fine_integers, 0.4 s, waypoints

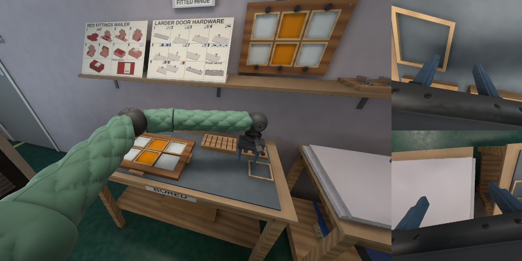R 484 -560 285, 0 0 -100, 0 100 0, 110. L 697 -190 61, 0 0 -100, 17 99 0, 63. Base. Head 6 32. Camera 148 3 564, 84 9 -54, 10 -99 -1
48442,-56041,28544,2,-31388,-17,11000,69735,-18954,6135,2707,31294,55,6254,0,0,0,1033,5591

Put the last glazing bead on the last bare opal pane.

48464,-56022,28585,3,-31400,-22,11000,68000,-25438,4859,2716,31265,-14,6254,1,0,-1,1032,5589
